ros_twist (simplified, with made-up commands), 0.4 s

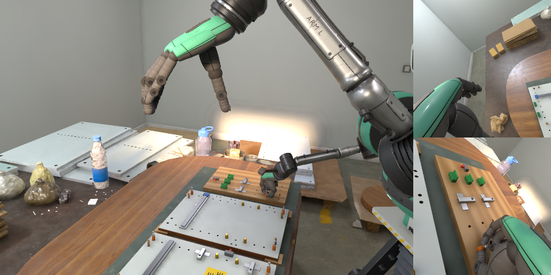R 270 -529 213, -1 0 -100, 29 -96 0, 0, tips 18 35 106, 19 56 108, 7 44 68, -10 40 60, -21 40 54. L 597 142 768, 0 0 -100, -100 0 0, 96, tips 15 12 123, 21 -106 124, 4 -106 125, -13 -107 122, -28 -104 102. Base. Camera 591 630 884, -5 -94 -33, -100 4 2

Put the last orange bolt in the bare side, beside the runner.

right_twist: {linear: {x: 0.008, y: 0.002, z: 0.105}, angular: {x: 0.00, y: 0.00, z: 0.02}}
right_gripper: {position: 0.000}
right_thumb: {thumb_x: 0.000, thumb_y: 0.000, thumb_z: 0.000}
right_index: {index_x: 0.000, index_y: 0.000, index_z: 0.000}
right_middle: {middle_x: 0.000, middle_y: 0.000, middle_z: -0.005}
right_ring: {ring_x: 0.000, ring_y: 0.002, ring_z: -0.002}
right_little: {little_x: 0.000, little_y: 0.001, little_z: -0.003}
left_twist: {linear: {x: 0.000, y: 0.000, z: 0.000}, angular: {x: 0.00, y: 0.00, z: 0.00}}
left_gripper: {position: 0.096}
left_thumb: {thumb_x: 0.000, thumb_y: 0.000, thumb_z: 0.000}
left_index: {index_x: 0.000, index_y: 0.000, index_z: 0.000}
left_middle: {middle_x: 0.000, middle_y: 0.000, middle_z: 0.000}
left_ring: {ring_x: 0.000, ring_y: 0.000, ring_z: 0.000}
left_little: {little_x: 0.000, little_y: 0.000, little_z: 0.000}
cmd_vel: {linear: {x: 0.000, y: 0.000}, angular: {z: 0.000}}
